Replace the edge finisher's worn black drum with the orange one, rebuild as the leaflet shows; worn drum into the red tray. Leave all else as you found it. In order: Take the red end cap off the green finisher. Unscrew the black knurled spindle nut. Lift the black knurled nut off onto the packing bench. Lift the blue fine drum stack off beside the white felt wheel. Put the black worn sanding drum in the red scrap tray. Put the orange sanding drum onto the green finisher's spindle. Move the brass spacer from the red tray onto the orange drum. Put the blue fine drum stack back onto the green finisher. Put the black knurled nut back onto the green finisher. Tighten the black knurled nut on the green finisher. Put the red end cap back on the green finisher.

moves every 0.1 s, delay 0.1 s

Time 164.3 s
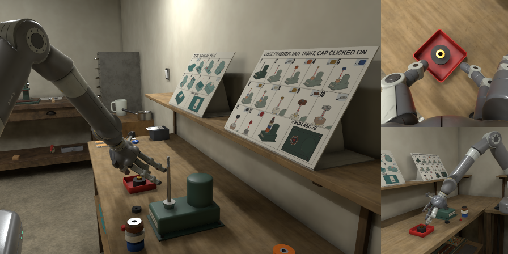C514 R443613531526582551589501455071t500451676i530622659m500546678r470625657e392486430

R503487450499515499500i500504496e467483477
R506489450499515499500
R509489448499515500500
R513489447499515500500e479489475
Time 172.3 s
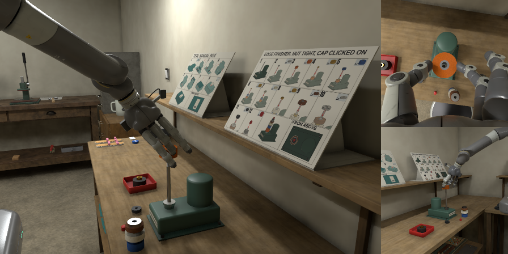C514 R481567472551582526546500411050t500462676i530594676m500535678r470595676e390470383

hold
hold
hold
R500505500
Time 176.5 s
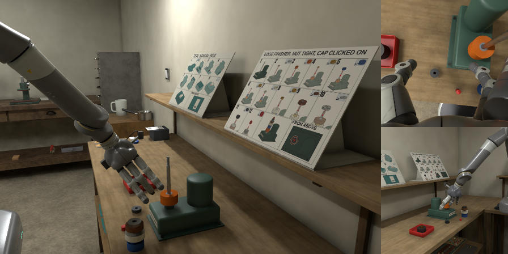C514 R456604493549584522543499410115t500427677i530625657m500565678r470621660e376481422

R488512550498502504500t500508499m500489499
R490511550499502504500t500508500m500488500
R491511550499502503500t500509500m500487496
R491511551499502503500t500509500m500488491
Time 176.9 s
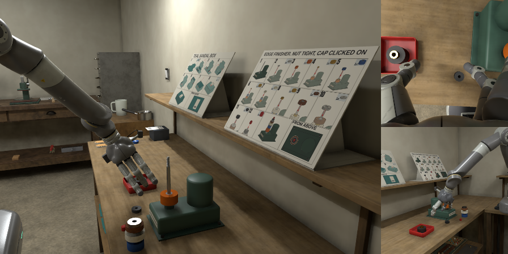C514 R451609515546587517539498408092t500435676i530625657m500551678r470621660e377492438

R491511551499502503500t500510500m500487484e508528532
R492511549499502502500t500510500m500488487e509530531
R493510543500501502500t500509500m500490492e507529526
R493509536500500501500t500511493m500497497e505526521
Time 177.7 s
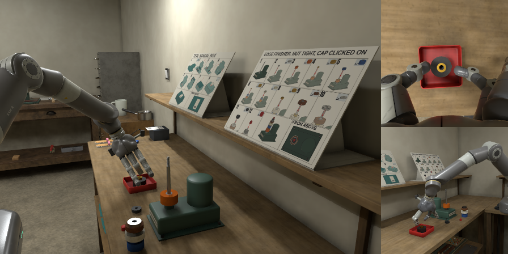C514 R445617547542590512535496406045t500461663i530625657m500529660r470621660e381512457

Rt500499503i500498501m500496499r500503497
Rt500494505i500499500m500499500r500504496
Rt500499499i500501500m500501500r500504496
Rt500503496
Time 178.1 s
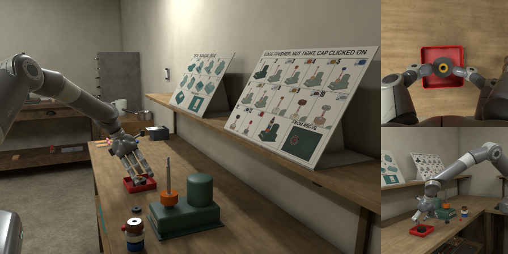C514 R445617547542590513535497406041t500463662i530623657m500527660r470620661e381511457

Rt500504497
R500506499
R501513499t500503499i500499501m500498499r500504496
R501516500t500504499i500494506m500495499r500501499
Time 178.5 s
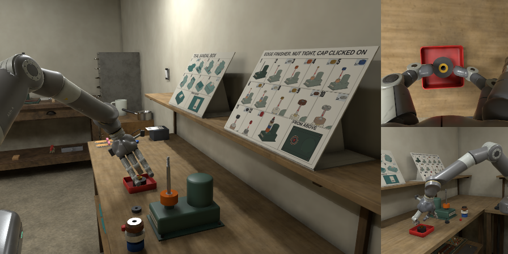C514 R445619547542590513535497406039t500467658i530625657m500529660r470620661e381513458

R500515500500500501500t500506500i500500501m500495500r500505496
R499510499i500501499m500496501
R500504499t500504500m500496501
Rt500503500m500496500
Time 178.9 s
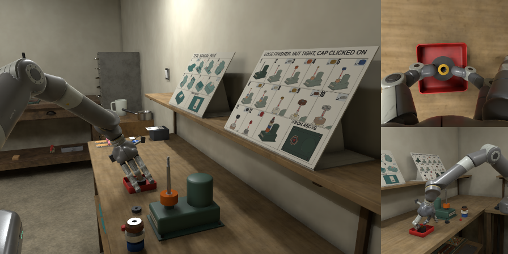C514 R445624547542590513535497406028t500472658i530623659m500524660r470622659e382515459

R500500500t500503500m500495500
Rt500504500m500495500
Rt500504500m500495500
Rt500504500m500495500
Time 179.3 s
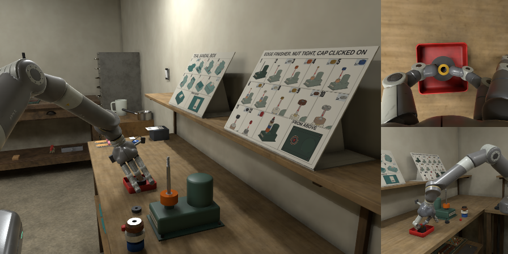C514 R445624547542590513535497406019t500476658i530621660m500518660r470623659e382515459

Rt500501500m500499500
Rt500501498i500503497m500497498r500501499
Rt500502498i500499501m500496497r500497503
Ri500496503r500494505
Rt500503499i500495504m500495499r500493506
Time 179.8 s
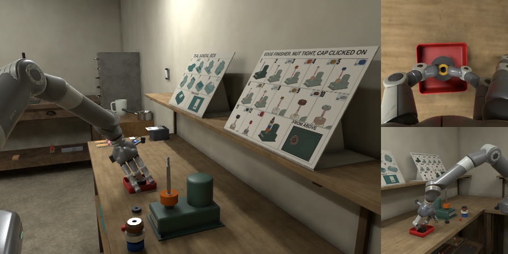C514 R445624547542590513535497406015t500477657i530619662m500516659r470620661e382515459

Ri500495504r500494505
Ri500494505r500495504
R500496500m500495498r500496503
R501489499i500497502r500497502
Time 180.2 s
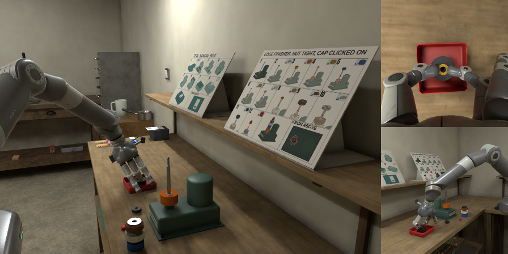C514 R445624547542590513535497406015t500477658i530612667m500515660r470613667e382514459

R504477494t500503499
R508466486m500497499
R513459476i500501499
R518458468r500501499
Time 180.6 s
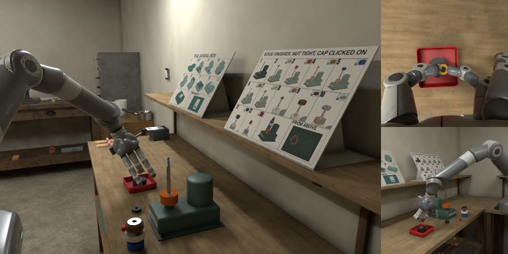C514 R448610541542590513535497407014t500478658i530611668m500515660r470611668e382505451

R522459463t500502499
R523459460m500496498
R522460460i500499500r500499500
R522461459t500503499i500498501m500495498r500498501
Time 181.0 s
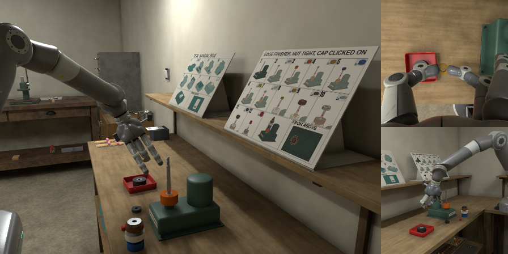C514 R458592524542590514536498407014t500478658i530611668m500516660r470612667e385490436

R522462458i500496502m500494497r500496502
R522464457t500504499i500494503r500494504
R523468455i500493504r500493504
R523473452i500494503r500494504
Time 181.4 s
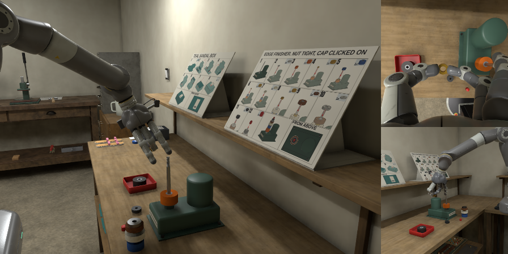C514 R468576505542590514536498407014t500478659i530605671m500515660r470605671e388480419

R524479450t500504498i500496503r500495502
R525484447
R523491450
R520498455
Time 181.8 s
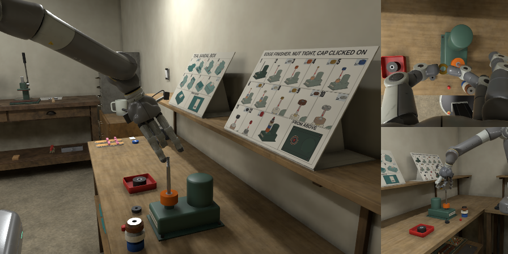C514 R478569483542590514536498407014t500478659i530601673m500515660r470600673e390474402

R515502467
R509503480
R505502490i500499500r500500501
Rt500503498i500502499m500496498r500502499
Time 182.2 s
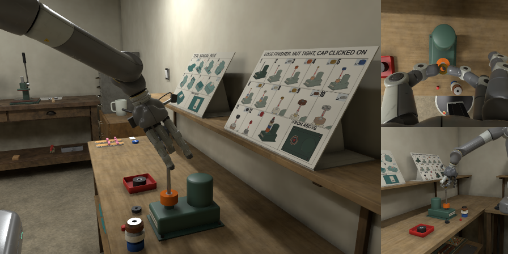C514 R483570472542590513535497407014t500478659i530601674m500515660r470601673e391472396

R500500499i500505497r500505498
Ri500507496r500506496
Ri500506496r500506497
R499502500r500504497
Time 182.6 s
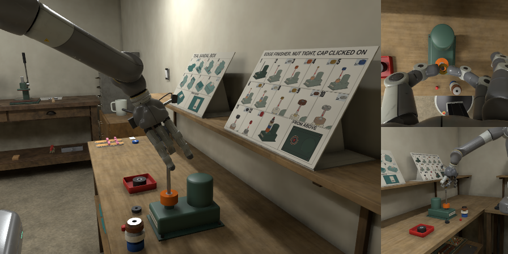C514 R483570472542590513535497406014t500478659i530607670m500515660r470607670e391472396

R498506500
R499508500i500502499r500502499
R500508500
R500506500
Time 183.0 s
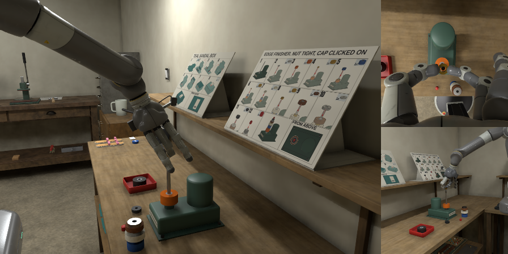C514 R483573472542590513535497406014t500478658i530610668m500515660r470610668e391473398

hold
hold
R500505500
R500513500
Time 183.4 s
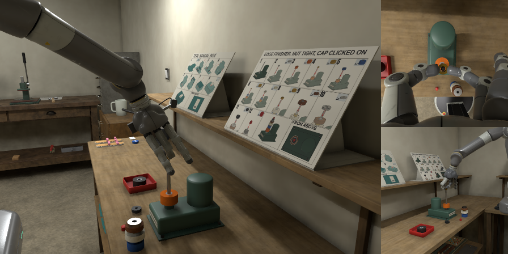C514 R483575472542590513535497406014t500478658i530610668m500515660r470610668e391473398

R500524500
R500533499
R500539499
R500540500
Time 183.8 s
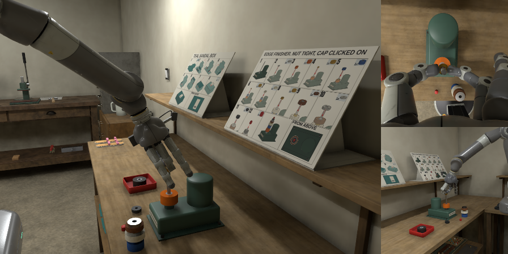C514 R483589472542590512535497406014t500478658i530610668m500515660r470610668e393475406

R499537500m500495498
R499532499i500498501r500498501
R500521499i500496502m500494497r500496502
R500512500t500503499i500497502m500495498r500497502
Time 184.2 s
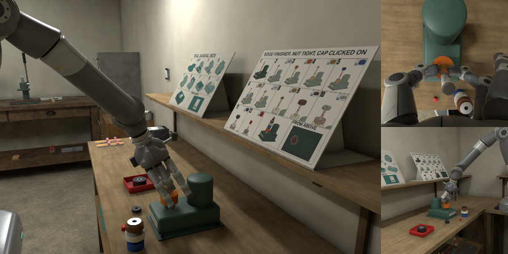C514 R483603472542590512535497406014t500478658i530608669m500515661r470608669e395478414

R500505500t500501499i500501500m500498499r500501499
R500502500t500499500i500503498m500501500r500503498
Rt500498500m500502500
Rt500496500m500504500
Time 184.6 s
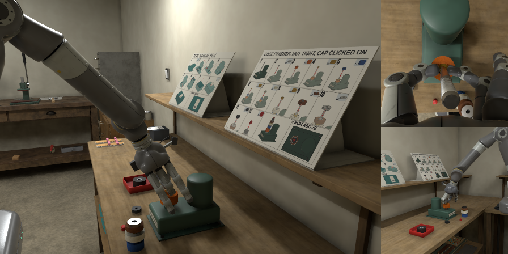C514 R483604472542590513535497406016t500477658i530609669m500516661r470609668e395479415

Rt500495500m500505500
Rt500491500i500508495m500512500r500508495
Rt500494500i500510493r500511493
Ri500511492r500511492
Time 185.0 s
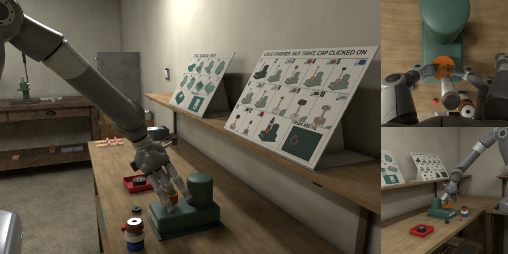C514 R483604472542590513535497406033t500470658i530616664m500526661r470617663e395479415

Rt500499500i500507494r500506494
Ri500505496r500504496
Ri500502498m500500499r500505496
Ri500504496r500503497
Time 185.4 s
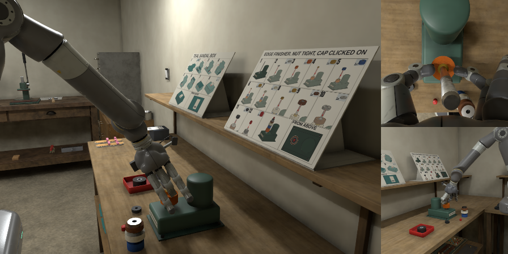C514 R483604472542590513535497406037t500469658i530622659m500529660r470621661e395479415

Ri500503497r500504496
Ri500503497
Rt500497504i500504496m500504504
Rt500483515m500519515
